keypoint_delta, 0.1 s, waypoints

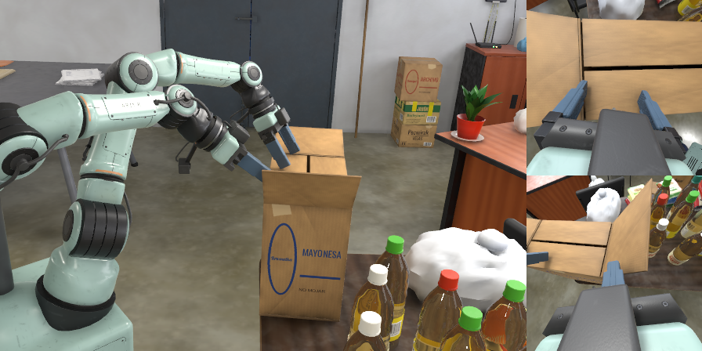R 15 428 983, 75 64 16, 21 0 -98, 0. L 82 500 1266, 51 85 -15, -29 0 -96, 94. Camera 1576, 1 40 92, 100 -3 0

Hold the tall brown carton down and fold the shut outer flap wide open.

R497547449494506498494506498 L501506502494502495499502503
